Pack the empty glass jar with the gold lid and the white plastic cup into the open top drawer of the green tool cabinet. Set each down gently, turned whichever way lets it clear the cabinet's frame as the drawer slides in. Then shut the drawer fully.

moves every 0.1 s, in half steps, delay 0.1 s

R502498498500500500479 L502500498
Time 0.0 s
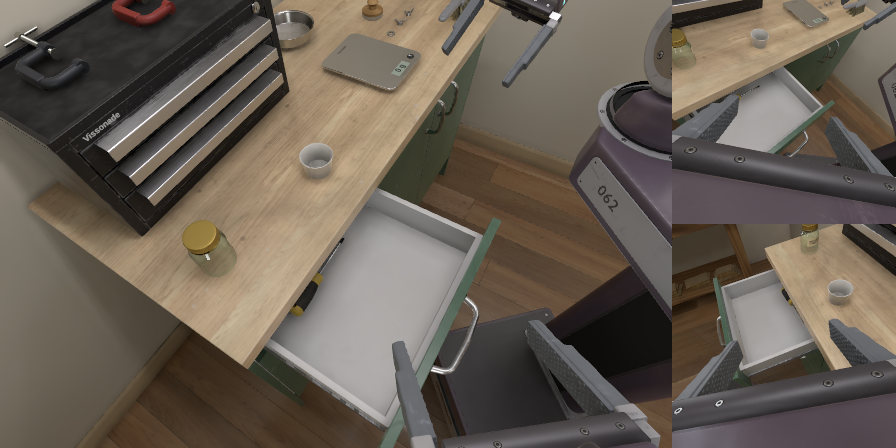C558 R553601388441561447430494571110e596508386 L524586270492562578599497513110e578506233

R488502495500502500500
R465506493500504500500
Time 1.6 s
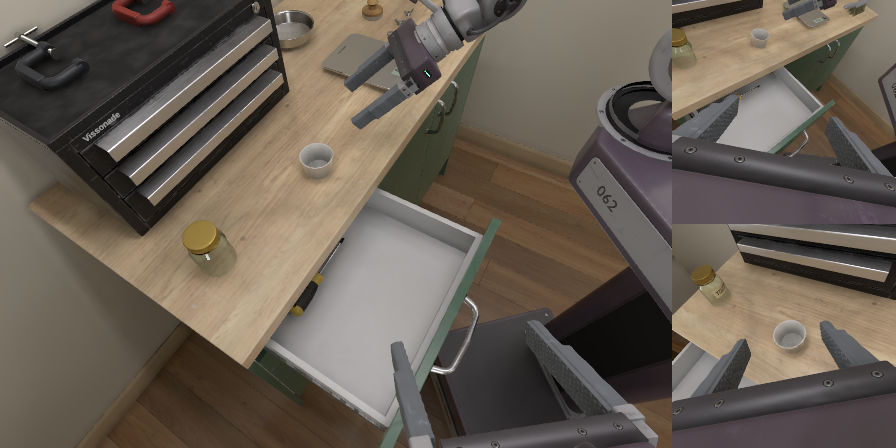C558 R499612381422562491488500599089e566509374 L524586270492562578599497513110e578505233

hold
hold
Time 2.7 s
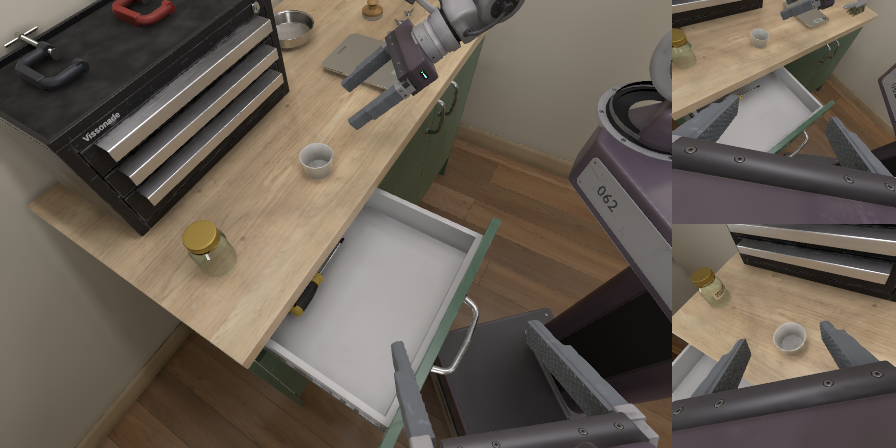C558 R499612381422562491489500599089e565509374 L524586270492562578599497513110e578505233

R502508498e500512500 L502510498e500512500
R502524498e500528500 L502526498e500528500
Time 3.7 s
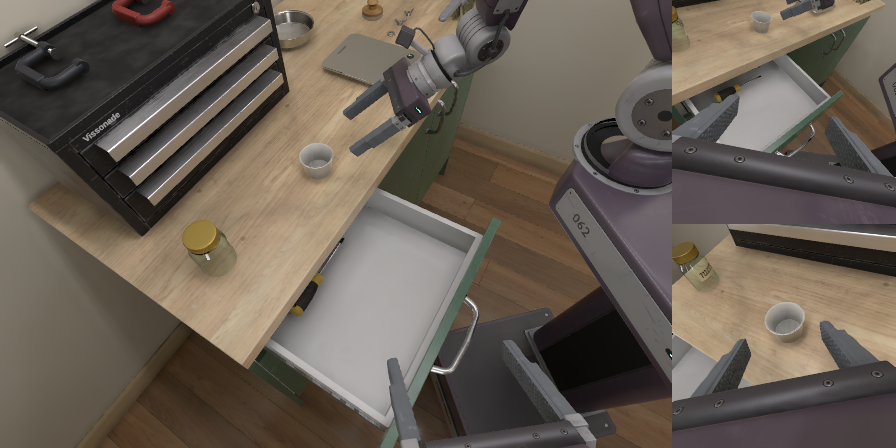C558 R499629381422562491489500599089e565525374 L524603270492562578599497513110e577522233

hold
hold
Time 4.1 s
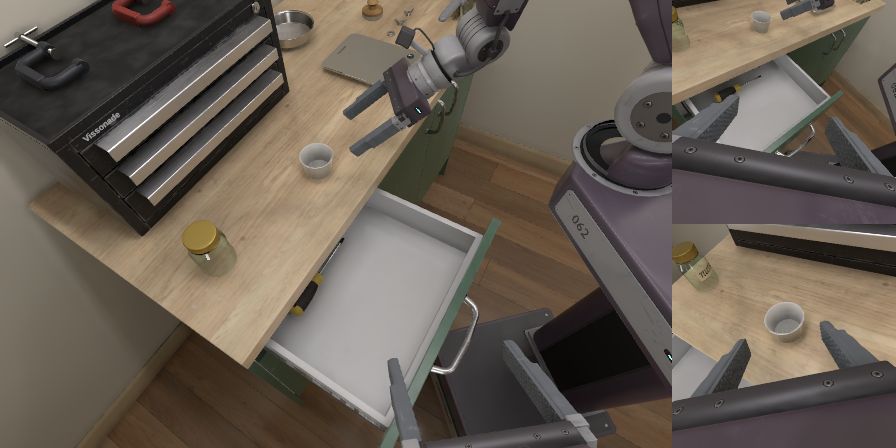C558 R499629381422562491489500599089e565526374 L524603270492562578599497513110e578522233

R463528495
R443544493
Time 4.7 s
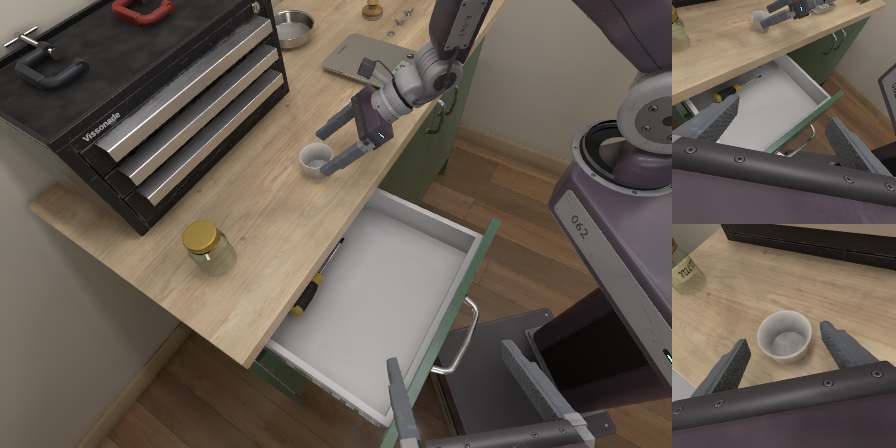C558 R482642379422562491488500599089e552538374 L524603270492562578599497513110e578522233

R472522496500502500497
R484512497
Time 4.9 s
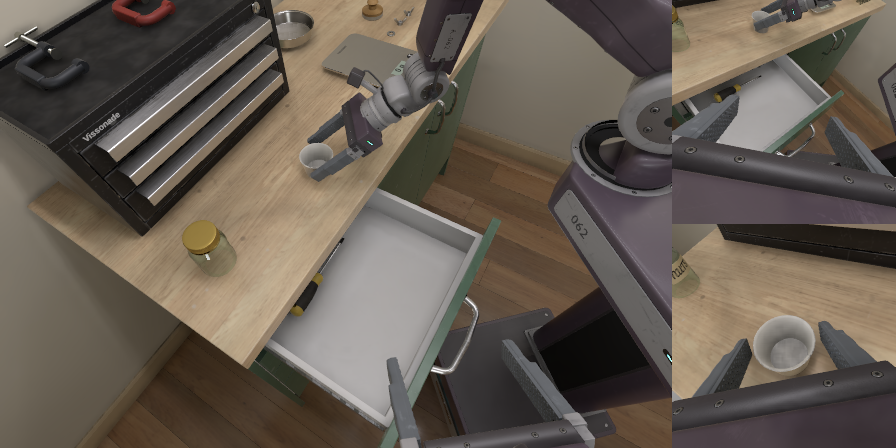C558 R478645379422562491489500599083e548542374 L524603270492562578599497513110e578522233

R494504499500500500497
R500500498
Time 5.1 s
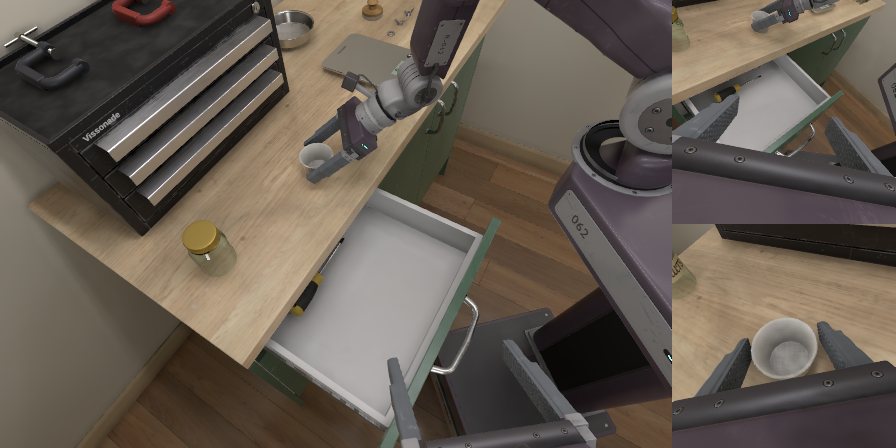C558 R476646379422562491489500599080e547544374 L524603270492562578599497513110e578522233

R502500498500500500497
R502498498
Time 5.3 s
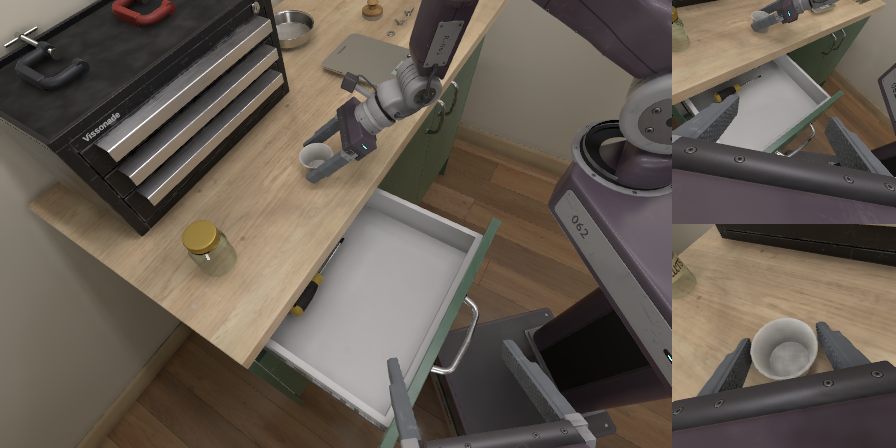C558 R476647379422562491489501599080e547544374 L524603270492562578599497513110e578522233

R502498500502500502497
hold
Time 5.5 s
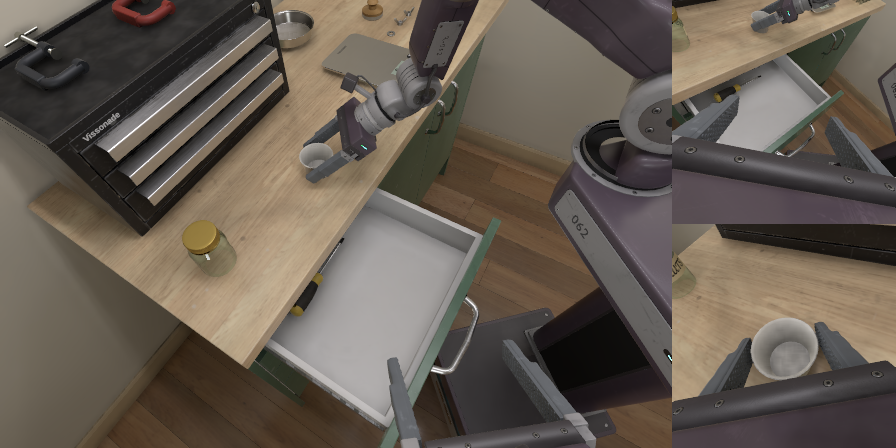C558 R476647379422562491489500599074e547544374 L524603270492562578599497513110e578522233

R502498500500500500497
hold
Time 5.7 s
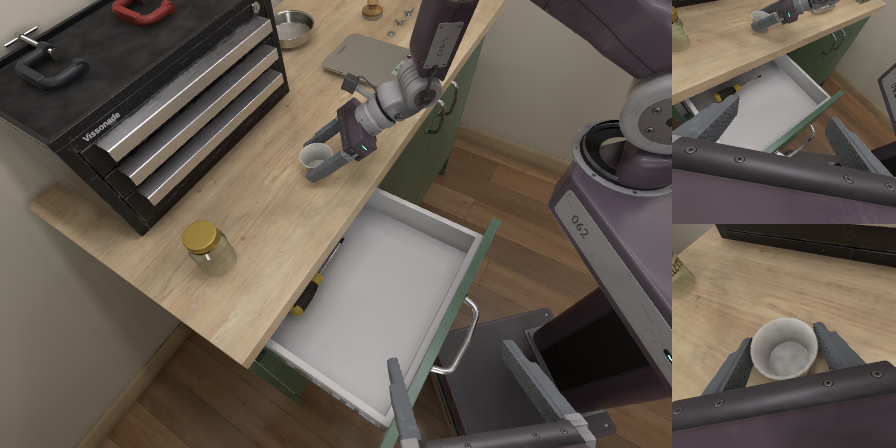C558 R476647379422561492489500599071e546544374 L524603270492562578599497513110e578522233

R502496498500500500497
R502492498
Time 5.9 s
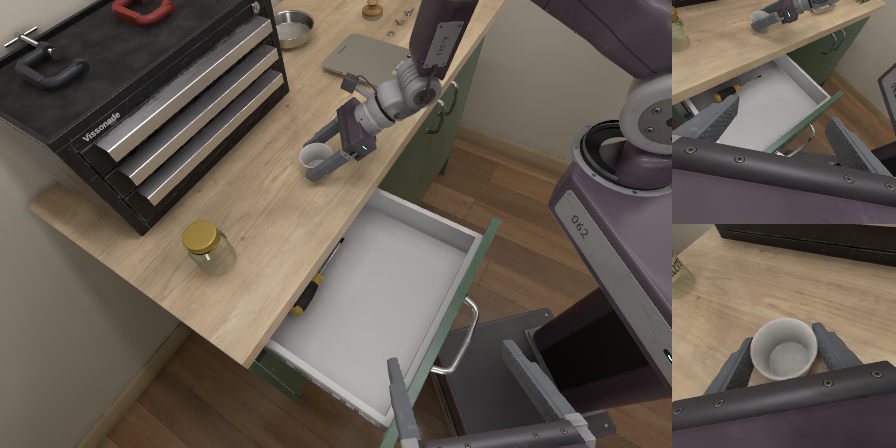C558 R476647379422562491489500599070e546544374 L524603270492562578599497513110e578522233

R504474496
R505450492500498500500
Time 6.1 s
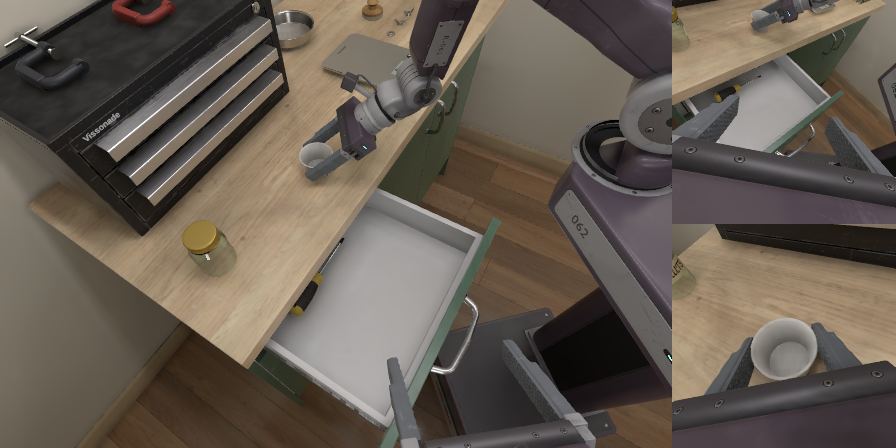C558 R476646379422562491489500599069e547544373 L524603270492562578599497513110e578522233

R511432469500494500500
R519428442500490500500
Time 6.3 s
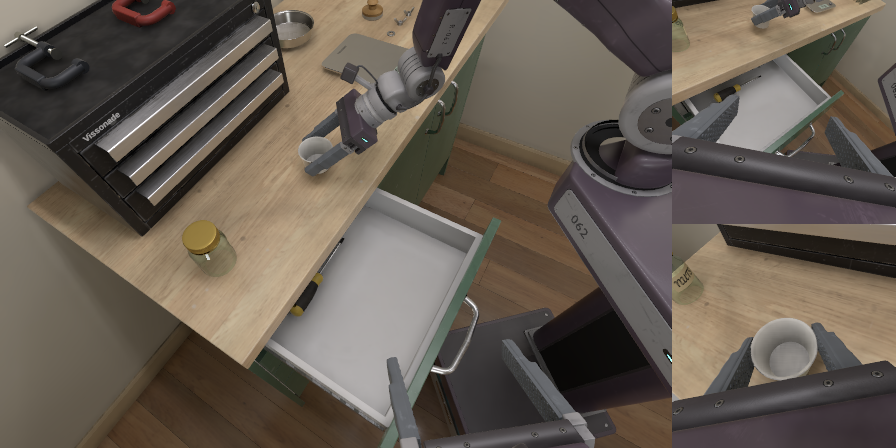C558 R477640377422562491488500599069e549540372 L524603270492562578599497513110e578522233

R525442416500484500500
R530462397500478500500
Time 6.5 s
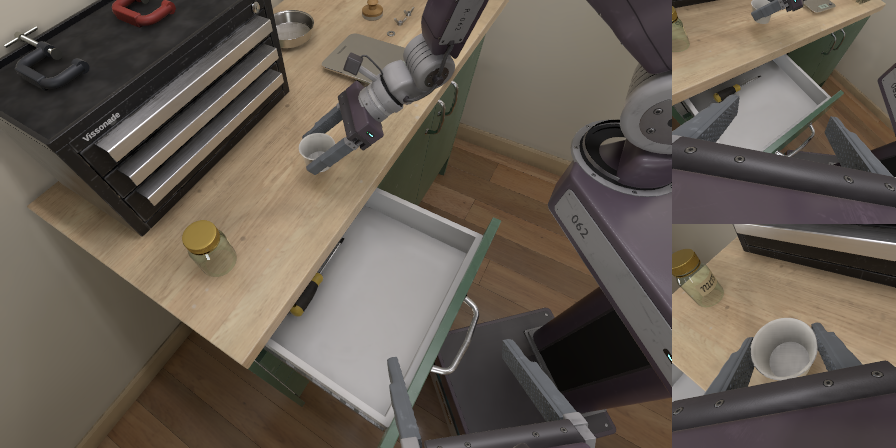C558 R479632370422562488484500599069e552533368 L524603270492562578599497513110e578522233

R533482389500474500500
R535496387498472500500
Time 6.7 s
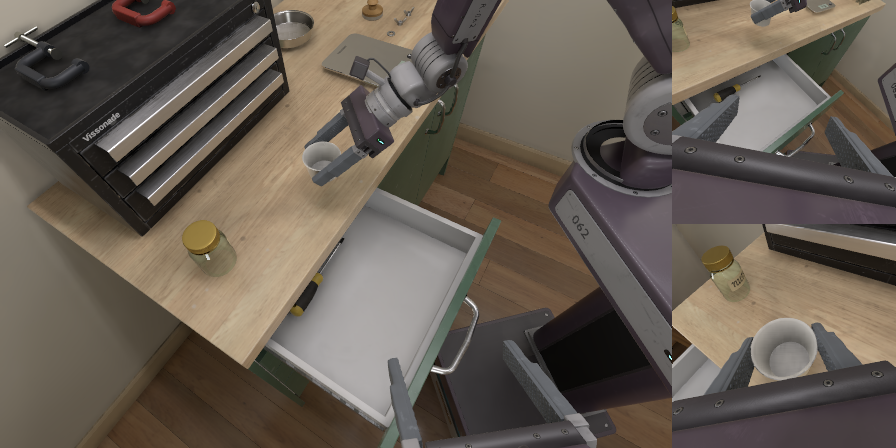C558 R482629359424562482476499597069e554528363 L524603270492562578599497513110e578522233

R535508387498472500500
R537516389498470500500
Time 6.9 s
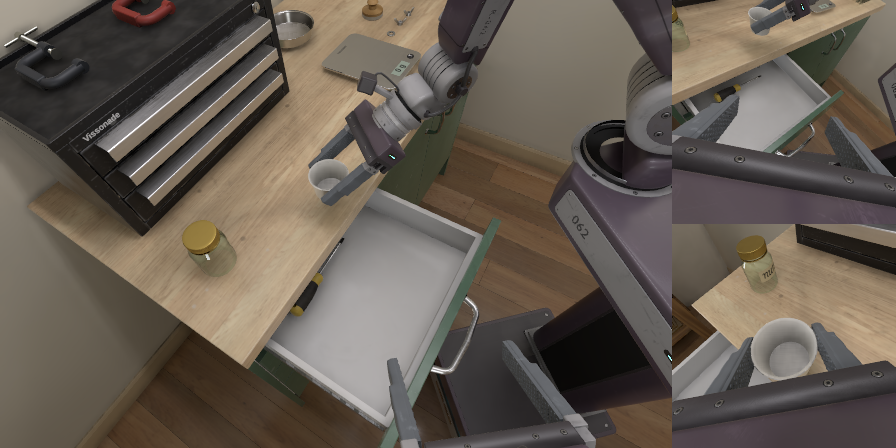C558 R485629347426562474467500594069e554526359 L524603270492562578599497513110e578522233

R537526391498470500500
R535536393498470500500
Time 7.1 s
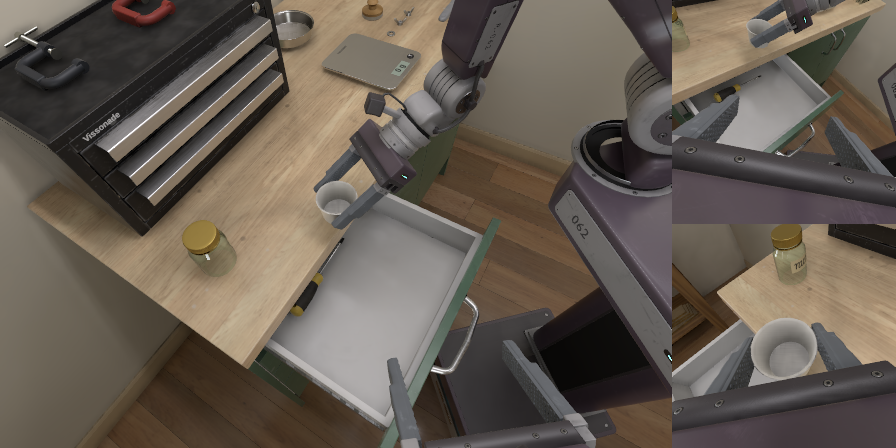C558 R489631335429562466457500590069e552527355 L524603270492562578599497513110e578522233

R534550399500472500500
R530564407500472500500
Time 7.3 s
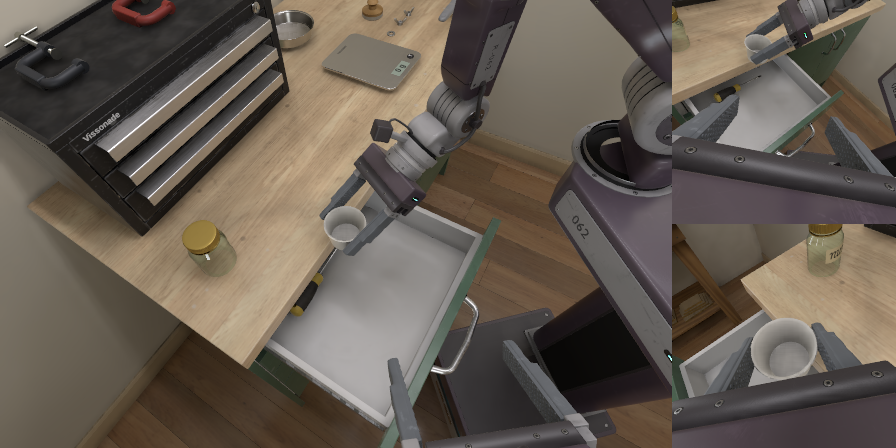C558 R492636324433562459448500585069e549530351 L524603270492562578599497513110e578522233

R527578419498472500500
R525588434498472500500
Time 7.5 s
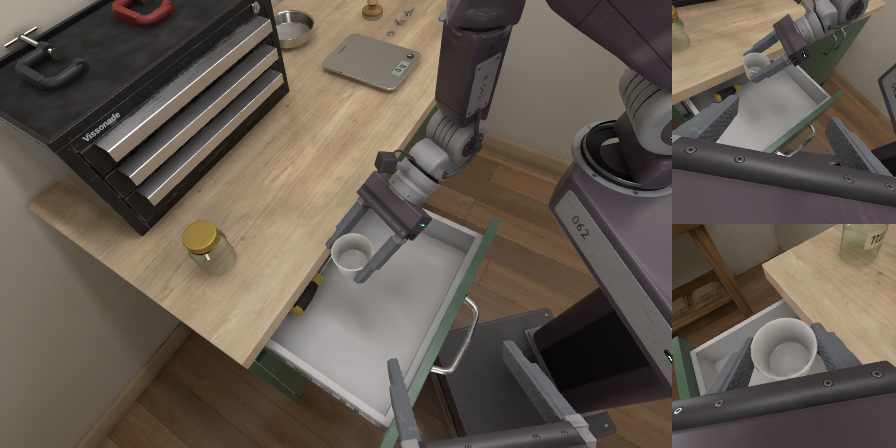C558 R495643315437562453440500580069e543535347 L524603270492562578599497513110e578522233

R520598454500474500500
R515602469500480500500
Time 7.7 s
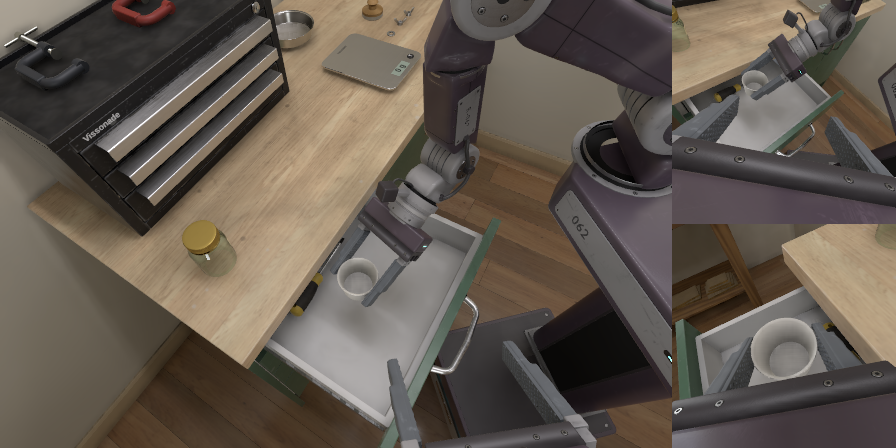C558 R497653308442562447432500573069e536545345 L524603270492562578599497513110e578522234

R511598483500488500500
R507586493500494500500
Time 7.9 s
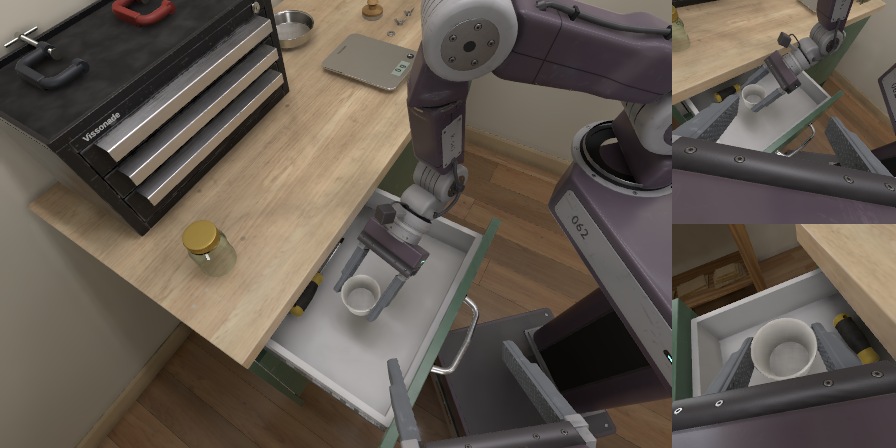C558 R498664305446562443427500569069e531556345 L524603270492562578599497513110e578522234

R504568500
R504548500
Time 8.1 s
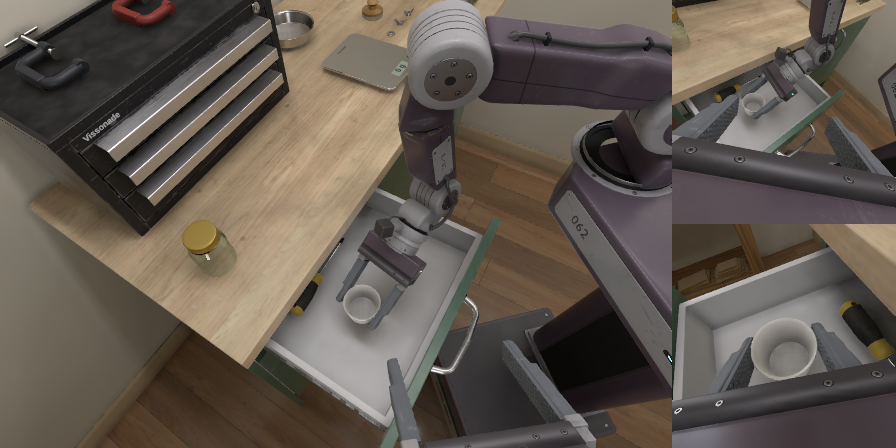C558 R499673305447562442426500568069e529566345 L524603270492562578599497513110e578522234

R504526500
hold
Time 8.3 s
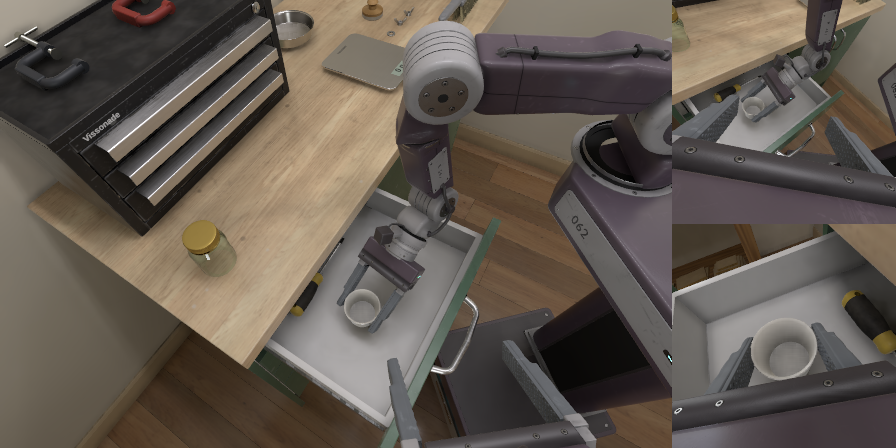C558 R499678305447562442426500568069e528572345 L524603270492562578599497513110e578522234

hold
hold
R500512500
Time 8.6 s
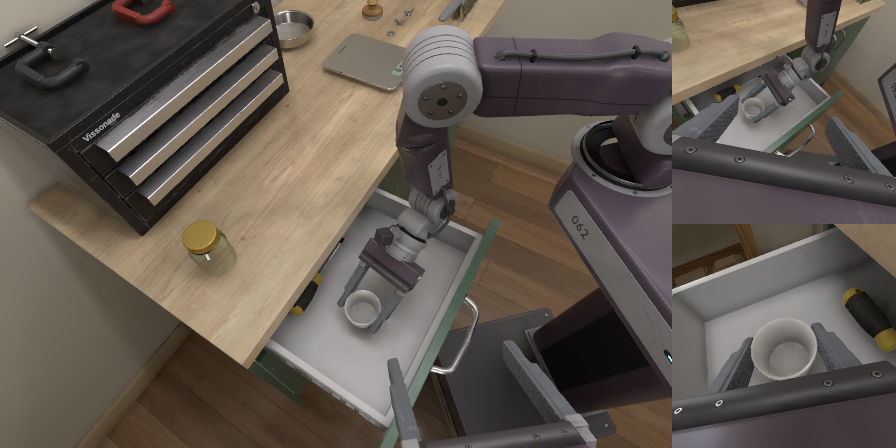C558 R499678305447562442426500568069e528573345 L524603270492562578599497513110e578522233

R500526500500498502500
R502528500
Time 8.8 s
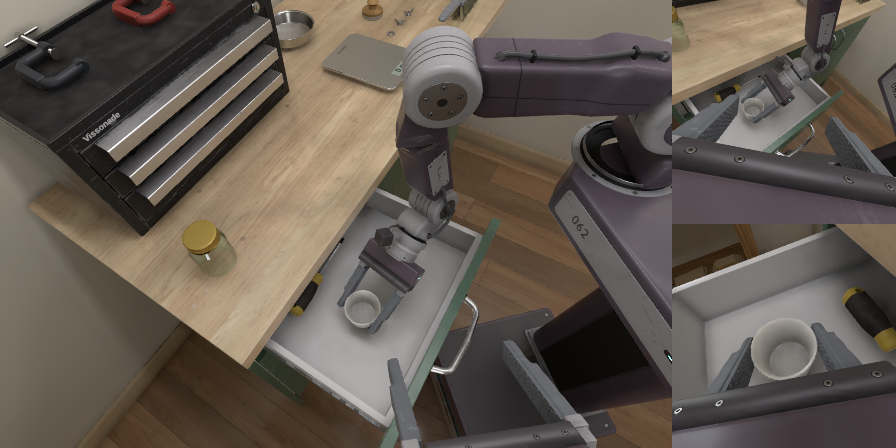C558 R499679305447562442426500568069e528574345 L524603270492562578599497513110e578522233

R502520502
R502514502
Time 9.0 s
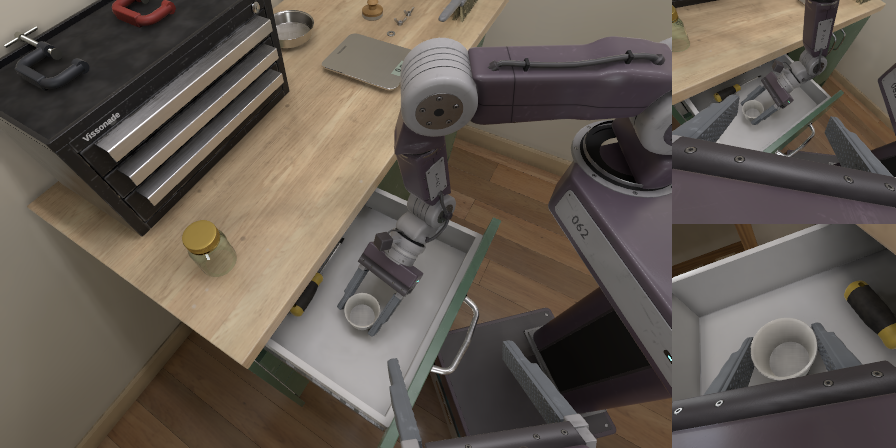C558 R499682305447562442426500567069e527577345 L524603270492562578599497513110e578522233

R502510500
R502504500
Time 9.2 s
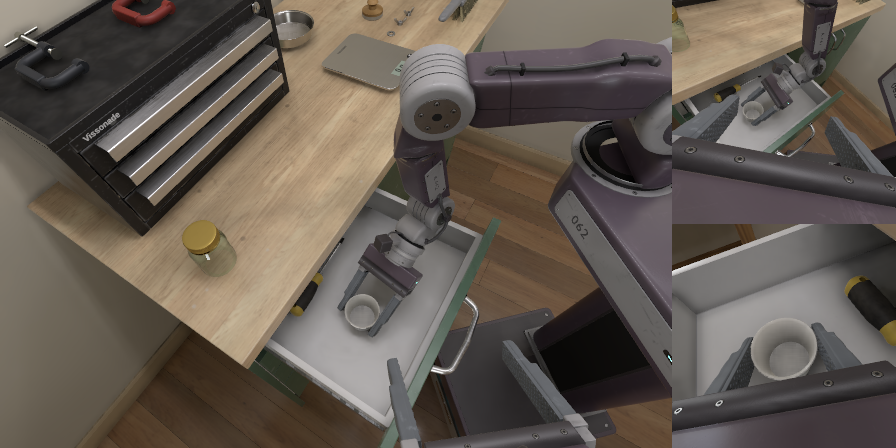C558 R499684305447561442426500567069e527579346 L524603270492562578599497513110e578522233

hold
hold
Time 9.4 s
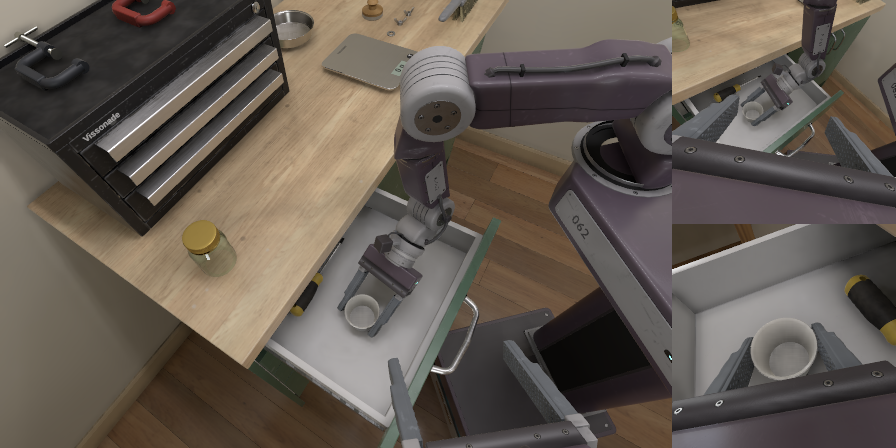C558 R499684305447561441426500567069e527580346 L524603270492562578599497513110e578522233

R502500500500500500523
R500498500
hold
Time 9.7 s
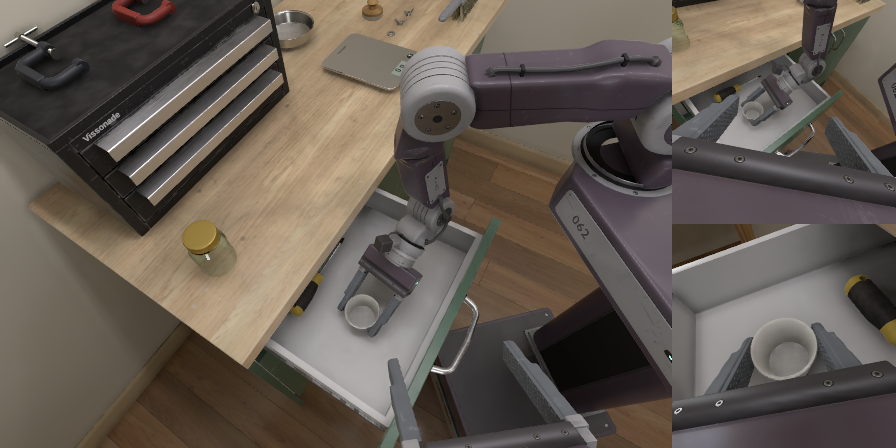C558 R499684305447561442426500567069e527580346 L524603270492562578599497513110e578522233

hold
hold
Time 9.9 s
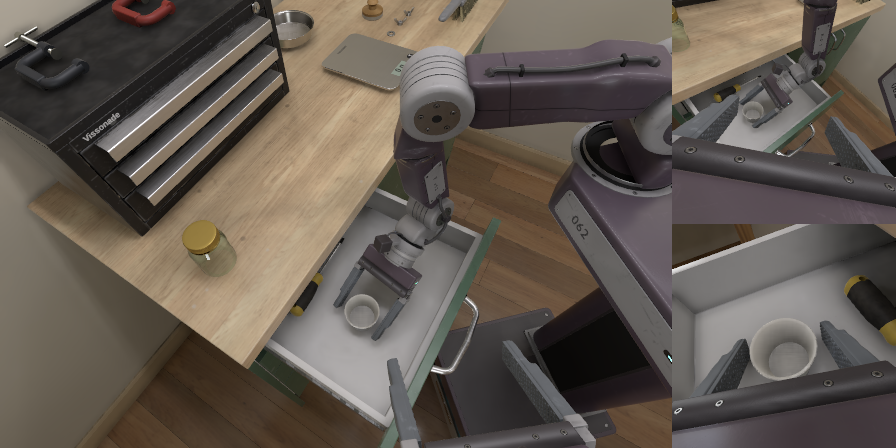C558 R498684305447561442426500567092e527580346 L524603270492562578599497513110e578522233

hold
hold
R502474500
